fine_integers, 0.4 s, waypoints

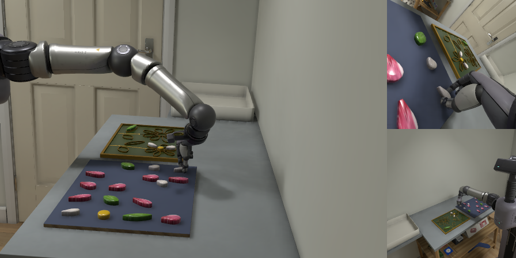R 216 -600 23, 0 0 -100, 72 70 0, 6, tips 13 26 105, 13 53 106, 5 37 62, -9 34 56. Base. Camera -894 -1115 520, 87 38 -30, 42 -91 5
21587,-59975,2334,-12239,-28922,-58,621,1289,2572,10486,1289,5255,10575,513,3651,6223,-851,3409,5571,0,0,0

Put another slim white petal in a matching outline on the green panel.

21536,-60009,2431,-12243,-28921,-62,0,1383,3796,10034,1494,3944,10127,514,3653,5926,-851,3409,5273,-1,2,4
